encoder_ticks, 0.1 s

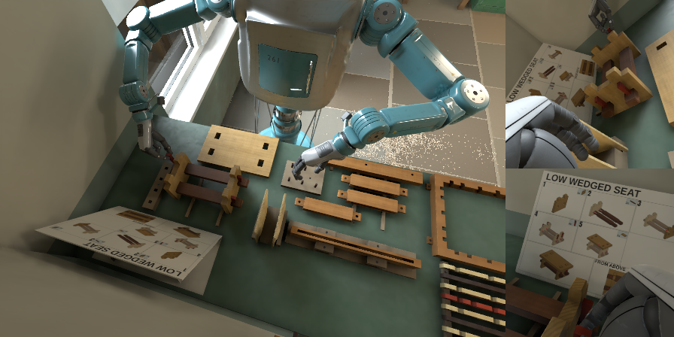R joints 49 70 -54 100 85 -37 30, 523 -306 140, 0 52 -85, 100 1 0, 0, tips 15 37 124, 16 58 125, 7 45 63. L joints 66 61 -62 122 72 -55 0, 459 174 193, 14 -3 -99, -55 83 -10, 43, tips 15 -18 124, 21 -75 125, 4 -75 125. Torso joints 321. Base. Camera 798 152 860, -40 -19 -90, -34 94 -5
2609,2845,1431,3184,3013,1629,2392,0,15,37,124,16,58,125,7,45,63,2794,2739,1344,3439,2868,1418,2049,43,15,-18,124,21,-75,125,4,-75,125,321,0,0,2048

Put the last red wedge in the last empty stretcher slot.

2592,2833,1423,3180,2995,1652,2399,0,16,46,121,17,51,123,7,45,63,2794,2740,1344,3439,2868,1418,2049,43,15,-18,124,21,-75,125,4,-75,125,321,0,0,2048
